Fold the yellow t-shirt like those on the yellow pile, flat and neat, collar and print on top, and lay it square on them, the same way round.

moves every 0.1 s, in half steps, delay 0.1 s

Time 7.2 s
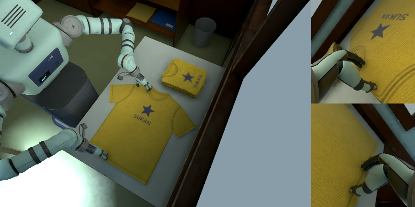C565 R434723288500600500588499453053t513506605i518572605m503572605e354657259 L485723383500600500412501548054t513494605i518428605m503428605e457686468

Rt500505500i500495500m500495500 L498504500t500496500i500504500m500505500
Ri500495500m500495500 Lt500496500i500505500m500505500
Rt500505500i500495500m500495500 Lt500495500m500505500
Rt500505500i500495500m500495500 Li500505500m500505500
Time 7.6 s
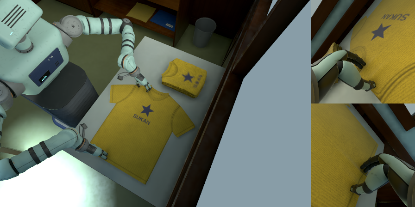C565 R434723288500600500588500453046t512508604i518567605m503567605e354657259 L485723382500600500412500548046t513491605i518432605m503433605e457686468

Rt500505500i500495500m500496500 Lt500496500i500505500m500505500
Rt500505500i500495500m500496500 Lt500496500i500505500m500505500
Rt500505500i500495500m500496500 Lt500495500i500506500m500505500
R498504500t500505500i500495500m500496500 Li500506500m500505500
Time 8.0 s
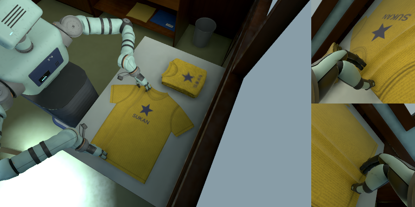C565 R434723288500600500588500453038t512511605i518563605m503562605e354657259 L485723382500600500412500548038t513488605i518437606m503438605e457686468

Rt500505500i500495500m500496500 Lt500495500i500506500m500505500
Rt500505500i500495500m500496501 Lt500495500i500506500m500505500
Rt500505500i500495500m500496501 Lt500495500i500506500m500505500
Rt500505500i500495500m500495500 Lt500495500i500507500m500505500
